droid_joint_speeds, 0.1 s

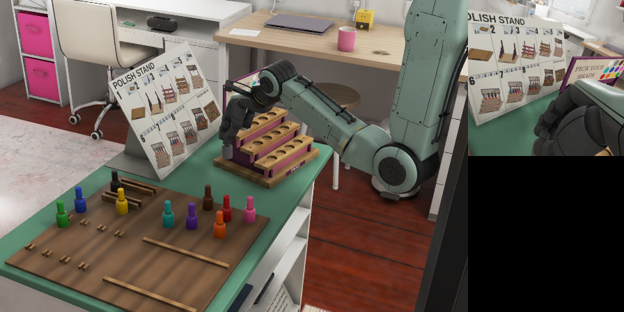R joints 49 -5 114 -10 -68 45, 405 -376 157, 35 0 -94, 5 -100 2, 6, tips 20 43 148, 31 67 150, 8 69 150, -13 51 67. Torso joints 706. Base. Camera 480 900 803, -6 -87 -48, -100 6 2

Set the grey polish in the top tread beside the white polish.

[0.50, 0.04, 0.11, 0.16, -0.09, -0.32, 1.00, 0.000, 0.000, 0.000, 0.000, 0.000, 0.000, 0.000, 0.000, 0.000, 0.000, 0.000, 0.000, 0.000, 0.000, 0.000, 0.00]
